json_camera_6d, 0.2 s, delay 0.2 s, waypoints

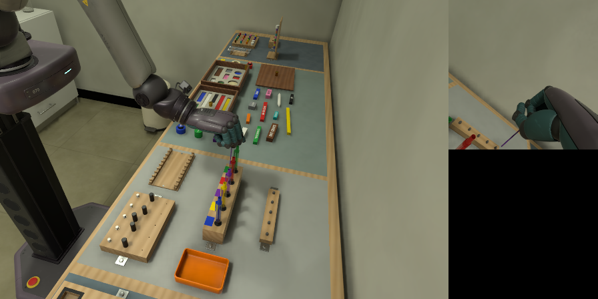R 28 5 682, 43 81 39, 87 -25 -43, 0, tips 35 65 102, 19 43 64, 6 40 64, -10 37 58, -22 38 55. Base. Camera 649, 5 -76 -64
{"arm": {"position": [0.028, 0.005, 0.682], "rotation": [0.249, -0.524, 0.814, 0.867, -0.254, -0.428], "gripper": 0.000, "thumb": [0.035, 0.065, 0.102], "index": [0.019, 0.043, 0.064], "middle": [0.006, 0.040, 0.064], "ring": [-0.010, 0.037, 0.058], "little": [-0.022, 0.038, 0.055]}, "base": [0.000, 0.000, 0.000]}

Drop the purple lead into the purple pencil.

{"arm": {"position": [0.028, 0.015, 0.690], "rotation": [0.249, -0.524, 0.814, 0.867, -0.254, -0.428], "gripper": 0.000, "thumb": [0.035, 0.065, 0.102], "index": [0.020, 0.043, 0.064], "middle": [0.006, 0.040, 0.064], "ring": [-0.010, 0.037, 0.058], "little": [-0.022, 0.038, 0.055]}, "base": [0.000, 0.000, 0.000]}
